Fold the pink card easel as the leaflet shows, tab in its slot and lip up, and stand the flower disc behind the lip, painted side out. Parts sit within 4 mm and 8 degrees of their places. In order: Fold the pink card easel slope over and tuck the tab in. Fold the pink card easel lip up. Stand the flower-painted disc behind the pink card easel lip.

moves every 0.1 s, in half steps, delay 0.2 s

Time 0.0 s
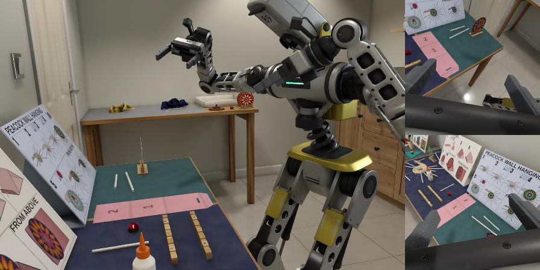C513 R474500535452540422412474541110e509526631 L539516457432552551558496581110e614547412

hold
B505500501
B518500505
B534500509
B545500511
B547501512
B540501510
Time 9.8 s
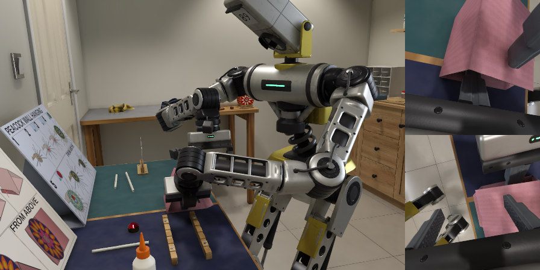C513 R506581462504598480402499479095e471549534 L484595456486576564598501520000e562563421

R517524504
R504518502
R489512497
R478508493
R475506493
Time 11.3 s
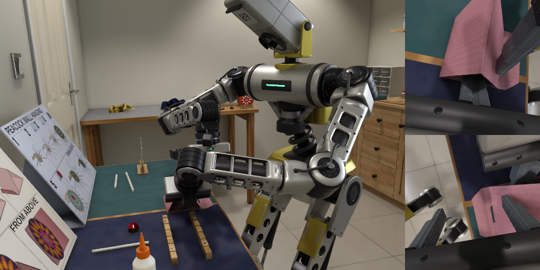C513 R503588461505597476402500479063e471552538 L483595456486576564598501520000e562563421

R521502497478500491481
R525514501486500494500
R530526503493500495500
R522534504
R513534502
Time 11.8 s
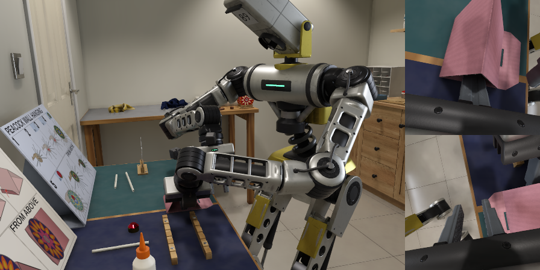C513 R510590461511591461402503479030e472558545 L483595456486576564598501520000e562563421

R506526500
R500518500
R490508498
R483504496
R478504496
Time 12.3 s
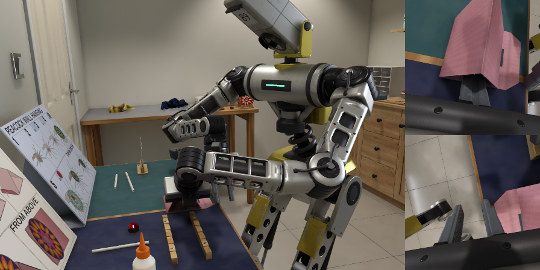C513 R512596462512591461402504479030e474561546 L483595456486576564598501520000e562563421

R479504495
R485504495
hold
hold
hold
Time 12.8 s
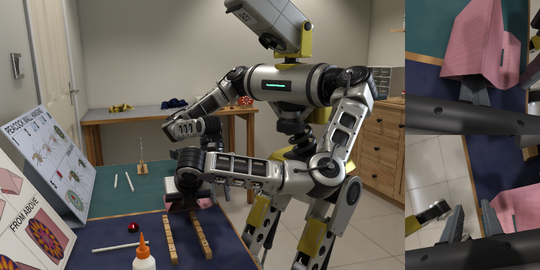C513 R509596461513591461402505479029e473560547 L483595456486576564598501520000e562563421

R492502497
R492498497
R492492497
R490486495
R487484495
R485486495
R485488495
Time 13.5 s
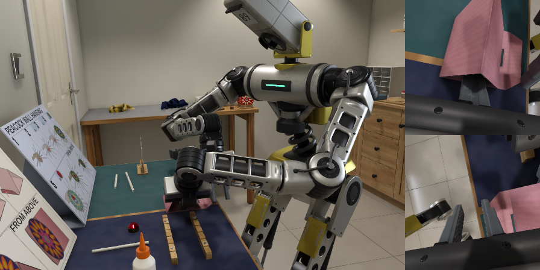C513 R509593461513591461402505479029e473559546 L483595456486576564598501520000e562563421

R485490495
R492496497
R499502499
R511506500
R520510504
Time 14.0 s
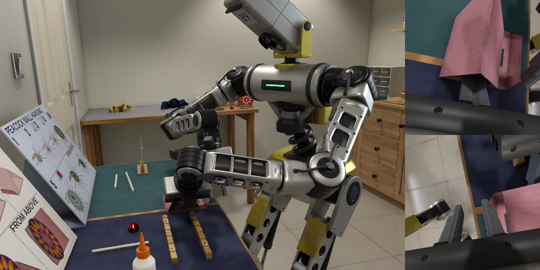C513 R507591461512591461402504479030e472558546 L483595456486576564598501520000e562563421

R517518504
R506524500
R496520498500500500500
R489510497
R486502497
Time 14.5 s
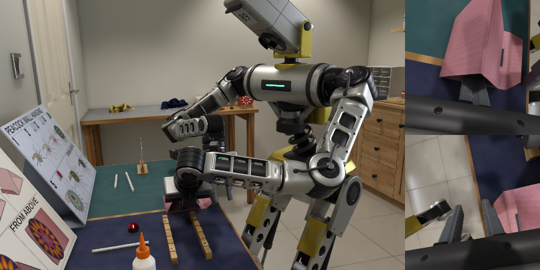C513 R510596461512591461402504479030e473561547 L483595456486576564598501520000e562563421

R483500496
R489496497
R489490497
R486486497
R485484495500500503500
